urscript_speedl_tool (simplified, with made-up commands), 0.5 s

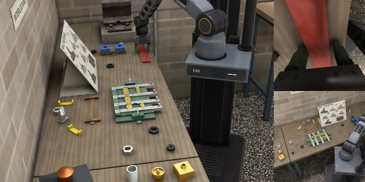R -3 861 2053, 0 100 0, 99 0 14, 64. Base. Camera 874, -2 49 87, 100 4 0

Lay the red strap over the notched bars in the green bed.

speedl(in_tool([-0.001, 0.000, -0.001, -0.01, -0.01, 0.00]), a=5)
rq_move(202)
set_base([0.000, 0.000, 0.000])
